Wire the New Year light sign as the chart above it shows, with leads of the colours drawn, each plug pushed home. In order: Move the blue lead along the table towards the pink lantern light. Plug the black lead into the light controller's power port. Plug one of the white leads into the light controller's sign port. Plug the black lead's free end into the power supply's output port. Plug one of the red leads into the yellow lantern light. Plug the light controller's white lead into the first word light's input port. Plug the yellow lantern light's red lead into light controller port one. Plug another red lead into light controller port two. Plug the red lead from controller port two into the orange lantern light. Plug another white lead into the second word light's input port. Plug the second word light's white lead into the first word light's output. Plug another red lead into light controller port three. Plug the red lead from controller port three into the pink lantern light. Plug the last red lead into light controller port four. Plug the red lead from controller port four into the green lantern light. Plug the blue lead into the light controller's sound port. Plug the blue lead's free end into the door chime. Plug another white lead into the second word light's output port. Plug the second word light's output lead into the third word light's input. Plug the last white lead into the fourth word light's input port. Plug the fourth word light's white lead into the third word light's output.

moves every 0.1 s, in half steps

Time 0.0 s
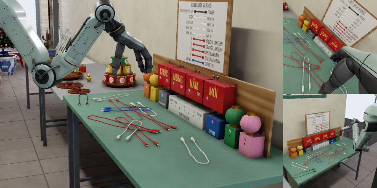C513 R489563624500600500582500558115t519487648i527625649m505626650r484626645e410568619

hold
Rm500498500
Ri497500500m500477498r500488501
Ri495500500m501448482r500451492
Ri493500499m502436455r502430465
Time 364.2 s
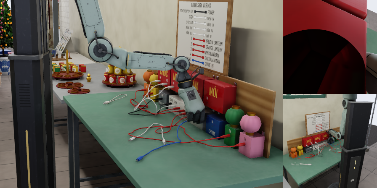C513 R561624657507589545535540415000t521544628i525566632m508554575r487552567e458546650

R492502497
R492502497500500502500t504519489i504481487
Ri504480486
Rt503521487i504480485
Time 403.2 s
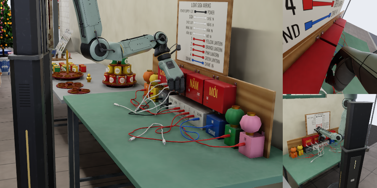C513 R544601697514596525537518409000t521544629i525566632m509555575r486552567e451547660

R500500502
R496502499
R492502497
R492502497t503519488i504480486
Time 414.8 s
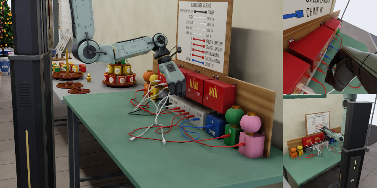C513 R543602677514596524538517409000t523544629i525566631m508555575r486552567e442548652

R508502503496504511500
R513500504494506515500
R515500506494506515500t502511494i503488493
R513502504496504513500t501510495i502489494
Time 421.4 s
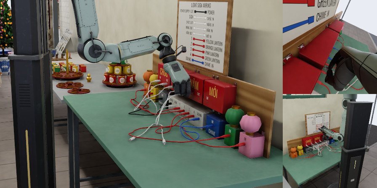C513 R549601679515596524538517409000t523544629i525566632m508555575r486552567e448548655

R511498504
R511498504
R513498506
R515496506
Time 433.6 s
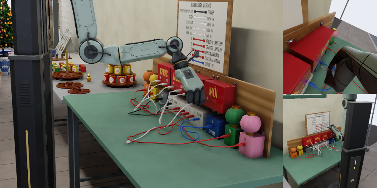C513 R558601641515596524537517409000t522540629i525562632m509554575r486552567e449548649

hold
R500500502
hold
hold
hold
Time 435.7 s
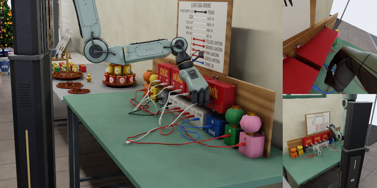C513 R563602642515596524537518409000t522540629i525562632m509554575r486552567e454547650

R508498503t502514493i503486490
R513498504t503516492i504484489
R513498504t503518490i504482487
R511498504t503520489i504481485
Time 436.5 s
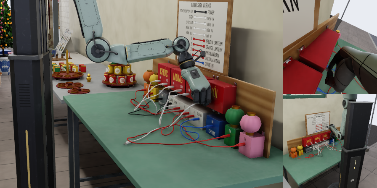C513 R565601642515596524537518409000t521541629i525562632m509554576r486552568e456547650

R520500509
R517498506
R513492504
R513494504
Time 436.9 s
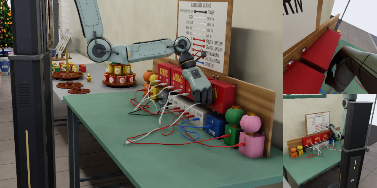C513 R566601643515596525537518409000t521541629i525562632m509554576r486552568e457546650

R513496504
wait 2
R507498503
R500498500
R496500499
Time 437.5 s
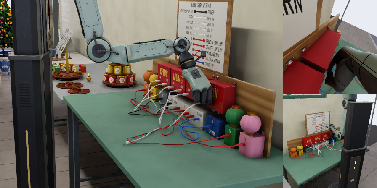C513 R566601643515596525537518409000t521541629i525562632m509554576r486552568e456547650

R492500497
R492500497t503520489i505480485
Rt502517491i504483488m500500499r500500499
Rt502519490i504482486
Rt502521488i505480484
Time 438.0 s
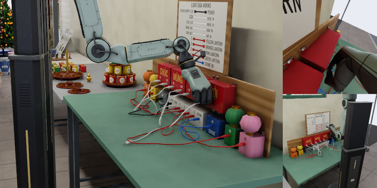C513 R566602643515596525537517409000t522541629i525562632m509554575r486552567e456547650

Rt502517491i504483488
Rt500506497i501494496
Rt500499500i500501500
R495502497
Rt500499500
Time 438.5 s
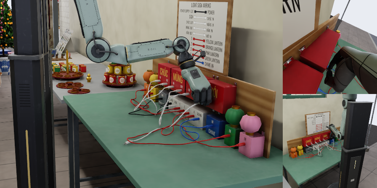C513 R566601643515596524537517409000t523540629i525563632m509554575r486552567e456547650

Rt500499500i500501500
R496500499t500496500i500503501
R487492496t500493500i499509500m500499504r500499504
R476482491t499491500i498513499m500499507r500498506
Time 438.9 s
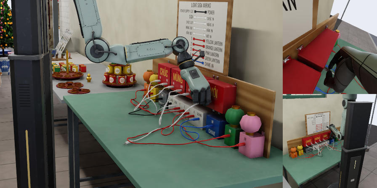C513 R564601642515596524537517409006t523536629i525567632m509554576r486552567e454547650

R465474485t500496500m499501508r500499507
R459472484t500501500i499505499m499500507r500499507
R464476487t500503500m500500507r500499506
R474482490t500503500m500499505r500498505
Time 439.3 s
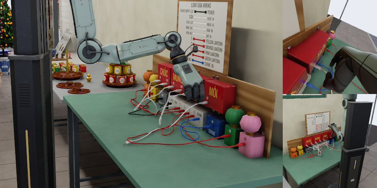C513 R556595639515596524537517409013t522533629i523577631m508553586r486549577e447548649

R489490494t500503500i500499500m500499504
hold
Rm500500501
hold
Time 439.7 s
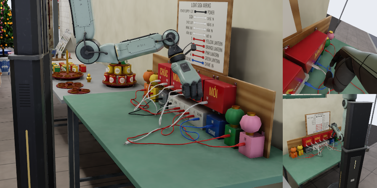C513 R555594638515596525537518409009t522536629i523576631m508552589r486548579e446548649

hold
B496500500
B486500500
B472500500
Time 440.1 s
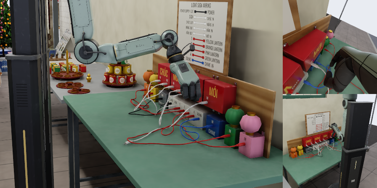C513 R552595638514596524537518409009t522536629i523576631m508552589r486548579e443548649

B461500500
B454500501
B454500501
B459500500
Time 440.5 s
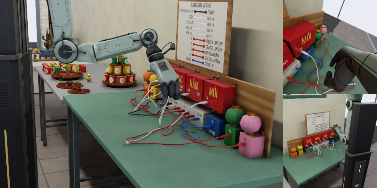C513 R530594638515596524537517409009t522536629i523576631m508552589r486548579e425548649

B469500500
R506504501 B482500500
hold
hold
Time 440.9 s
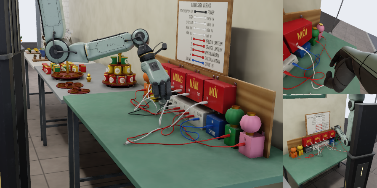C513 R524594638515596524537517409009t522536629i523576631m508552589r486548579e415548649

hold
hold
hold
R497502490500484500500
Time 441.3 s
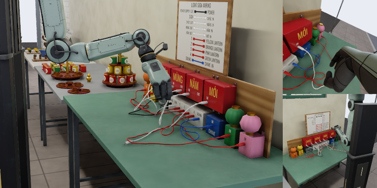C513 R524594638515596525539518410009t522536629i523576631m508552589r486548579e416548649

R499508480498468498500
R500512474498456498500
R500510474498448498500
R497510476497446496500
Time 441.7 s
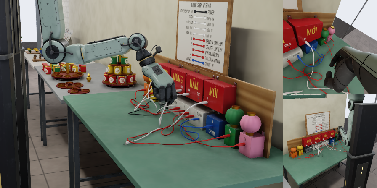C513 R524596632506596527568516428009t522536629i523576631m508552589r486548579e412548648

R495508479499446496500
R495508480499448496500
R497508480497448496500
R497510482498446498500
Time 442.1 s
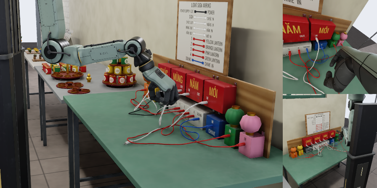C513 R523598628497596526591513461009t522536629i523576631m508552589r486548579e413548647

R495510482500444498500
R494510485500444498500
R494510485499442496500
R494512485501440496500
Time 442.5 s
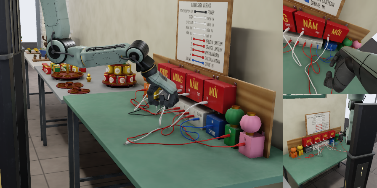C513 R521601624488597523599511504009t522536629i523576631m508552589r486548579e419548643

R492514485502436498500
R490514485500434498500
R488514486500432498500
R486514488502432498500
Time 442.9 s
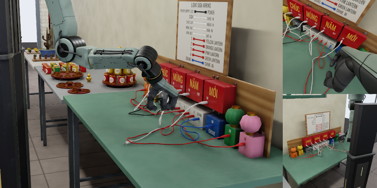C513 R518604621481597515585509552009t522536629i523576631m508552589r486548579e430545635

R486514488504432497500
R484516488502430500500
R482518488502430500500
R480518491502432500500
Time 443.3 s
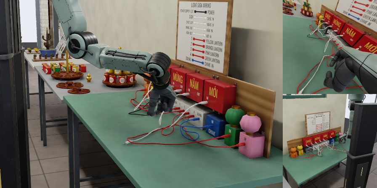C513 R514608618477597506547506588009t522536629i523576631m508552589r486548579e442540628

R479518493502432500500
R477518491502430502500
R475520492502432502500
R471522492502432502500
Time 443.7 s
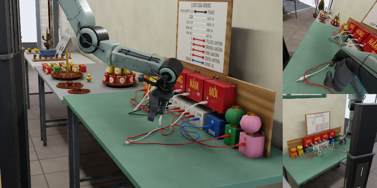C513 R509612616477597496497503600009t522536629i523576631m508552589r486548579e453534625

R467524493502432502500
R464526491500430502500
R458528492500430502500
R454528490500432502500
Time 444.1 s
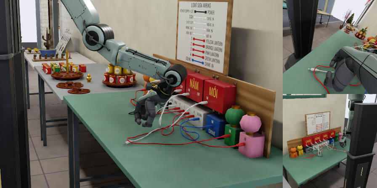C513 R501618614481597487447501585009t522536629i523576631m508552589r486548579e458532627

R450530489501438504500
R452530491498456502500
R461524494498474502500
R477514495498488502500
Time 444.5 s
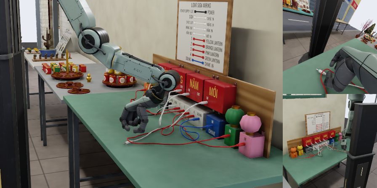C513 R492624612484597483425500566009t522536629i523576631m508552589r486548579e453536632

hold
hold
hold
hold
hold
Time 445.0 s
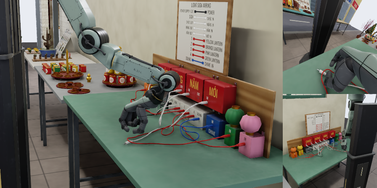C513 R492624611484597482424500565009t522536629i523576631m508552589r486548579e453536632

hold
R505514503504502497500t500502500i501496500
R511526506508506497500t500504500
R513532506510508497500
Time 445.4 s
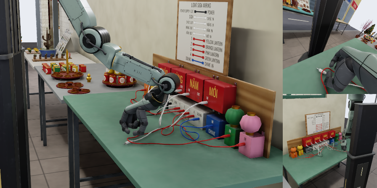C513 R492626612485598484425499566007t522537629i524574631m508552589r486548579e456534630

R511532505510506497500t500499499i500499499
R507528503t500502498i500495498m500500499r500501499
R504522501t500498500i500499500m500500501r501500500
R495512497t500502501m500500501
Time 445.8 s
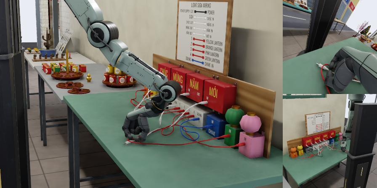C513 R494633613486598489427497569002t523540628i524570630m508552589r486549579e464528627

R488504490i500502501m500500501r500500501
R486502486
R484502484i500502501
R484502484i499502501
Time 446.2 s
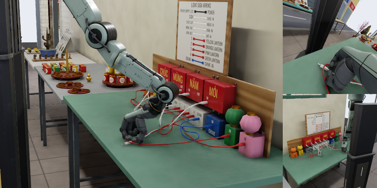C513 R492634611486598489427497569002t522540629i524571630m508552590r486548580e461530626

R486502486
R491502491500500500500
hold
Rt500500499
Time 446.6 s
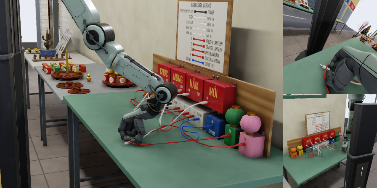C513 R490634609486598490428497569003t522540629i524572631m508552590r486548580e459531626

hold
R494500499t500499499i499502500
R493488497t500497500i499504500
R491474493498500500500t501497500
